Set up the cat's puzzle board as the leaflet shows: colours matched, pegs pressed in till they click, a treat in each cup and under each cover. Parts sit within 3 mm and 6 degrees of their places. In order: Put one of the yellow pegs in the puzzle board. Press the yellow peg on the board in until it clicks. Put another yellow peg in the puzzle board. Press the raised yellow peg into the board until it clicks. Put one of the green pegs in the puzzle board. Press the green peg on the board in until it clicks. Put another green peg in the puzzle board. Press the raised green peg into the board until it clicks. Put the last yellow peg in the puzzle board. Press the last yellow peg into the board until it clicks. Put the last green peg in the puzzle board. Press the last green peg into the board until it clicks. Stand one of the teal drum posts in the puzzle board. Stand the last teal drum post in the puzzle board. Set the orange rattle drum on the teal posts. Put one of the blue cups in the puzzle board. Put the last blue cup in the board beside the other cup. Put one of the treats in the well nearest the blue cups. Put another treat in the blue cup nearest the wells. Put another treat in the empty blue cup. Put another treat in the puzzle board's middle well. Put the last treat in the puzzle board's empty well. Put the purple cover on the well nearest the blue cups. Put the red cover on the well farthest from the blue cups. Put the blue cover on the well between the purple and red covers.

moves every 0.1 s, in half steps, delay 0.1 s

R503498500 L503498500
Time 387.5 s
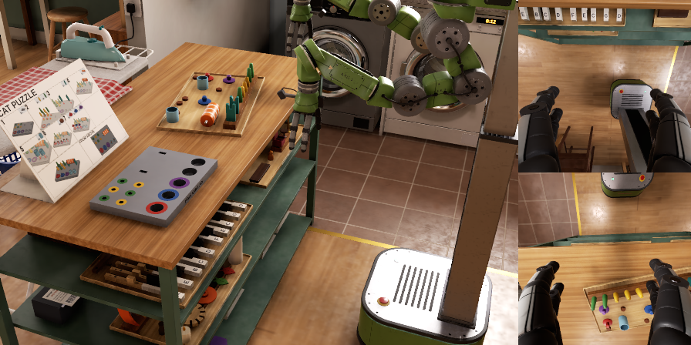C532 R541700799500600500463500407126t518426647i518574647m482574647r482426647e609658770 L538721661500600500537500593126t518574647i518426647m482426647r482574647e610686657

R501500512501500502500t500506500i500494500m500494500r500506500
R496500528502498506500t500512500i500489500m500489500r500511500
R493502550506496511500i500489500m500489500r500511500
R492502569508494514500t500509499i500489499m500489499r500511499
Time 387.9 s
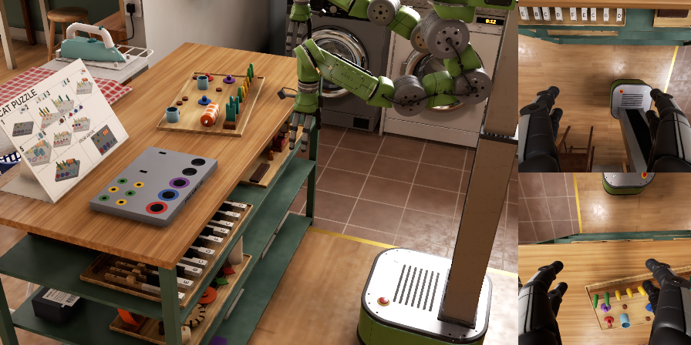C532 R540700803498600501464500407115t518435647i518566647m482565647r482435647e609659772 L538721661500600500537500593126t518574647i518426647m482426647r482574647e610686657

R498504584511494514500t500506500i500489500m500489500r500511500
R505504596514492515500t500505500i500489500m500489500r500511500
R513506600515492514500t500506500i500488500m500488500r500512500
R521506600514492512500t500507500i500489500m500489500r500511500
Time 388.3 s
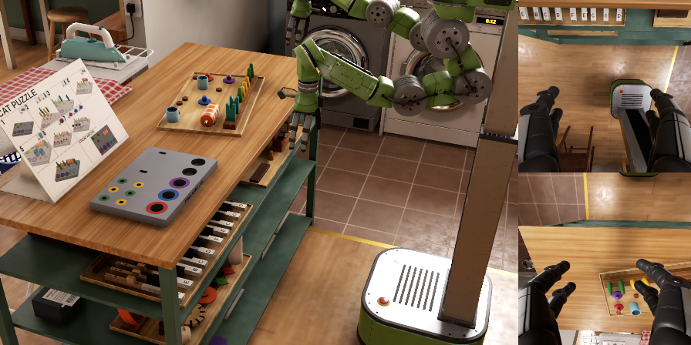C532 R539701822488599509469504405094t518443647i518553647m482553647r482447647e610662778 L538721661500600500537500593126t518574647i518426647m482426647r482574647e610686657

R529506598514492509500t500508500i500489500m500489500r500511500
R535504596518494507500t500508500i500488500m500488500r500512500 L502500499
R541504594518494504500t500508500i500488500m500488500r500512500e522512529
R548504589517494502500t500509500i500488500m500488500r500512500e523508527
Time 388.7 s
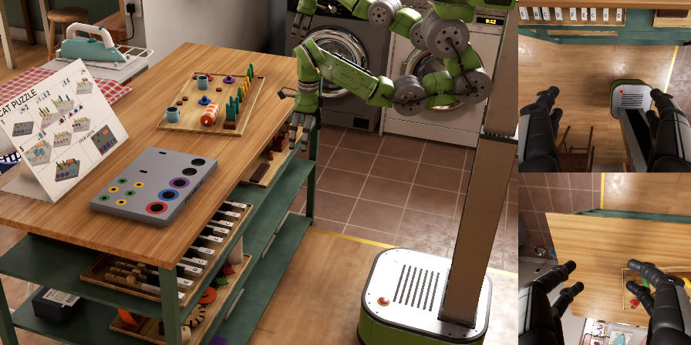C532 R545703843482597518474513404071t518452647i518539647m482539647r482461647e614666786 L538721661500600500537500593126t518574647i518426647m482426647r482574647e610686657

R550504583516496501500t500509500i500495500m500495500r500505500e524506525
R546504568513496500500t500510500i500495500m500495500r500505500
R539502551512498499500t500512500i500496500m500496500r500504500
R529502535509498498500t500504500i500492499m500492499r500508499
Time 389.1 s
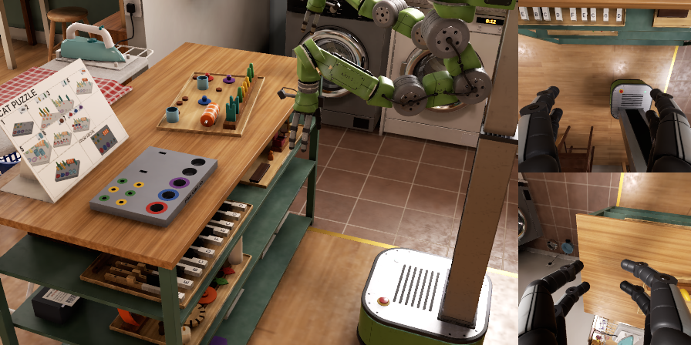C532 R554704859481595526477522405051t518464647i518531647m482531647r482469647e619667791 L538721661500600500537500593126t518574647i518426647m482426647r482574647e610686657

R519500521t500514497i500476493m500476493r500524493
Rt500504500i500499500m500499500r500501500
R503498500t500511497i500491497m500491497r500509497
Rt500497501i500512503m500512503r500488503
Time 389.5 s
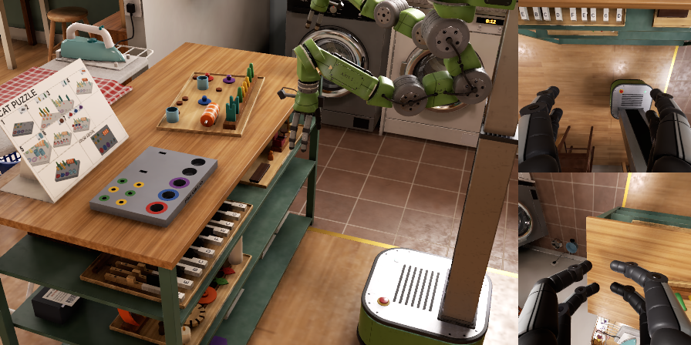C532 R557704864481594529478525406027t518475646i518518645m482518645r482482645e621668793 L538721661500600500537500593126t518574647i518426647m482426647r482574647e610686657

hold
hold
hold
R504496495
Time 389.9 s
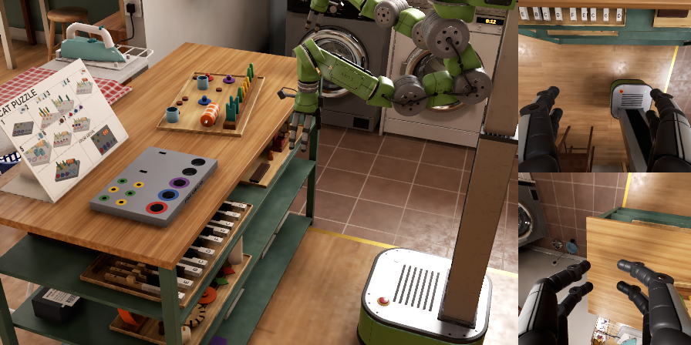C532 R557704864481594529478525406038t518472646i518527646m482527646r482473646e621668793 L538721661500600500537500593126t518574647i518426647m482426647r482574647e610686657

hold
hold
hold
B500500501
B503501506
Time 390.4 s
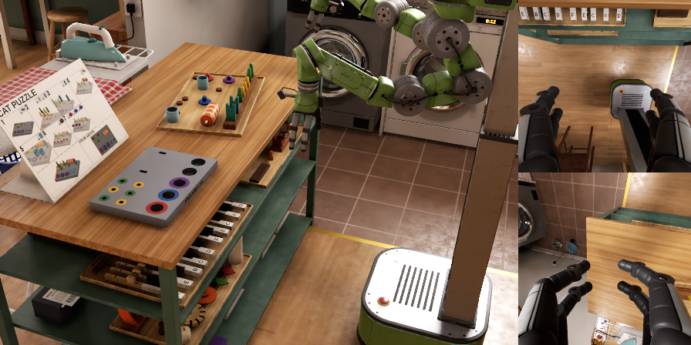C532 R558704863481594529478525406039t518472646i518527647m482527647r482472647e621668792 L538721661500600500537500593126t518574647i518426647m482426647r482574647e610686657

B507503514
B512506524
B517508534
B522510544
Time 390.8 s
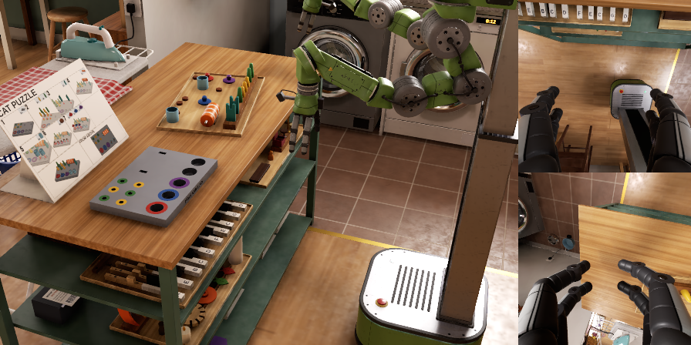C532 R542704856479594528484525404039t518472646i518527647m482527647r482472647e609668789 L536721653500600500531500595126t518574647i518426647m482426647r482574647e607686653

B525512552
B529514560
B532515566
B535517572
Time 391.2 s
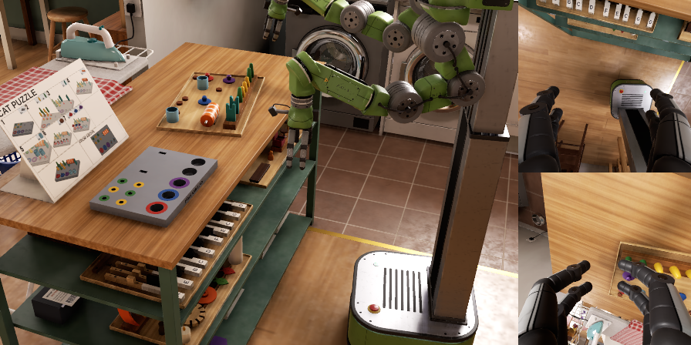C532 R508704835476594524498525403039t518472646i518527647m482527647r482472647e589668781 L531721633500600500516500599126t518574647i518426647m482426647r482574647e603686645

B536519577
B538520581
B539520583
B540520583
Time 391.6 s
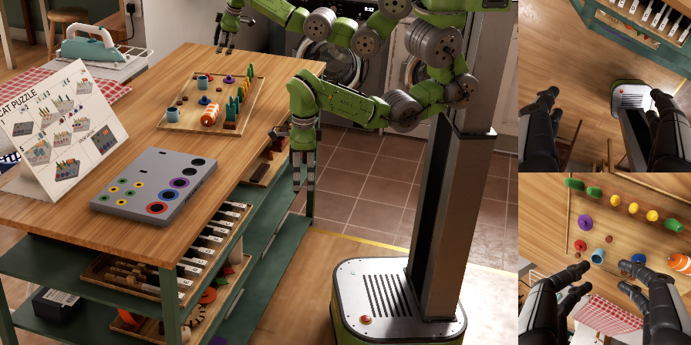C532 R463704794471594518520525405039t518472646i518527647m482527647r482472647e555668760 L531721602500600500494500600126t518574647i518426647m482426647r482574647e599686631

B540521583
B539520582
B538519579
B536518576
